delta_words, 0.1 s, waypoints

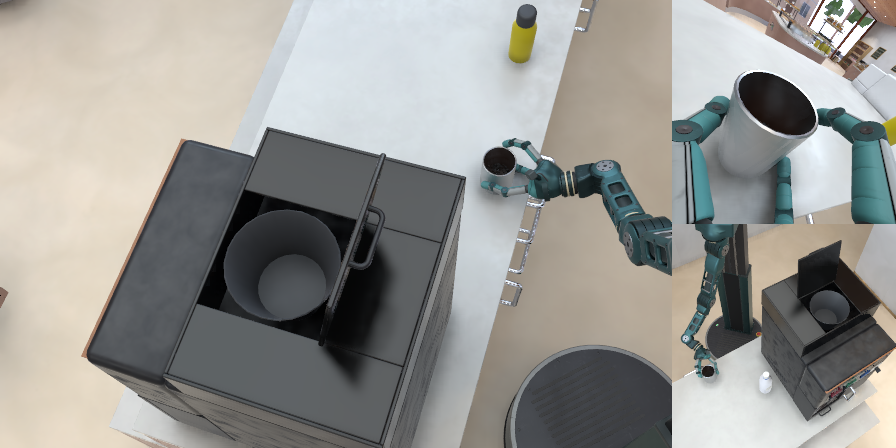R 239 1772 930, -73 31 61, 65 0 76, 96, tips 0 -76 153, 40 23 153, -40 23 153. Camera 1828, -9 91 40, 100 10 0

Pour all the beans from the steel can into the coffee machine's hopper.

R right 0 ccw 1 close 11t500500500i493496500m507496500
